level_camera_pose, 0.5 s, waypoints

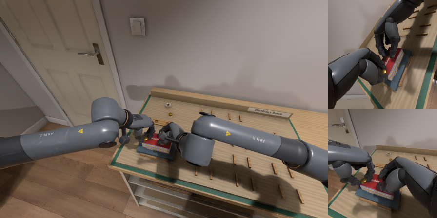R -12 466 325, -59 79 16, 26 0 96, 14, tips 17 32 124, 25 62 124, 6 63 124, -13 40 66. L -75 469 332, 0 100 -1, -76 -1 -64, 15, tips 16 -31 124, 25 -62 125, 6 -62 125, -13 -40 66. Base. Camera 559, 0 68 73, 100 0 0
R497616331441579516526500596014t500500500i500500500m500500500r500500500 L481617333500600499424499436015t500500500i500500500m500500500r500500500 B500500500

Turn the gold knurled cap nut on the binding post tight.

R497617331441579515526501596014i500499500m500502501 L481618333500600499427499431000t502488496i500506498m500504498r500500497
